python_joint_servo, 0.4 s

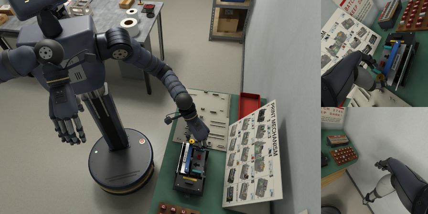R joints 121 8 -85 103 85 -96 95, 433 71 477, 0 0 -100, 100 0 0, 96, tips 15 -12 123, 21 106 124, 4 106 125, -13 107 122, -28 104 102. L joints -16 34 24 119 27 -77 22, 406 467 118, 0 -1 -100, -91 -42 1, 47, tips 27 -10 125, 24 -71 125, 6 -71 125, -10 -40 66, -21 -39 59. Torso joints 832. Base. Camera 860 270 1020, -61 7 -79, 22 97 -8
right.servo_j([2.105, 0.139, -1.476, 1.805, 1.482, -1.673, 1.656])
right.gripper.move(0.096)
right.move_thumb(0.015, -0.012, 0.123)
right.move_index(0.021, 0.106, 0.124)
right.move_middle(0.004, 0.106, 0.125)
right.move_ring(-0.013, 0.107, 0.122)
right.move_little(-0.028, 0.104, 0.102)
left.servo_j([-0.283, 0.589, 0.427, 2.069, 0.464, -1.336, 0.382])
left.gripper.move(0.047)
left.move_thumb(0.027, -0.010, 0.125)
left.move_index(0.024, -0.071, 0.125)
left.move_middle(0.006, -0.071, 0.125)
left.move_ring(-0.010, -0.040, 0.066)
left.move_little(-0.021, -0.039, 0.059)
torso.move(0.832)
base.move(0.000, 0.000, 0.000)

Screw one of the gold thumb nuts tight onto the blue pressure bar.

right.servo_j([2.100, 0.135, -1.481, 1.793, 1.477, -1.669, 1.648])
left.servo_j([-0.194, 0.596, 0.348, 2.023, 0.421, -1.349, 0.404])
left.gripper.move(0.032)
left.move_thumb(0.012, -0.026, 0.124)
left.move_index(0.024, -0.072, 0.125)
left.move_middle(0.006, -0.072, 0.125)
base.move(0.000, 0.000, 0.002)
